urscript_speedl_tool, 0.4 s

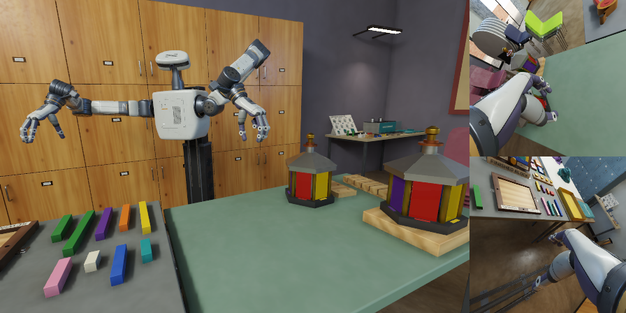R -765 86 889, 0 100 0, -35 0 -94, 96, tips 15 -12 123, 21 106 124, 4 106 125, -13 107 122, -28 104 102. L 55 95 741, 0 100 0, -81 0 59, 43, tips 15 -18 124, 23 -76 125, 6 -76 125, -10 -40 66, -21 -39 60. Base. Camera 368, -1 21 98, 100 4 0

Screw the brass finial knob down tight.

halt
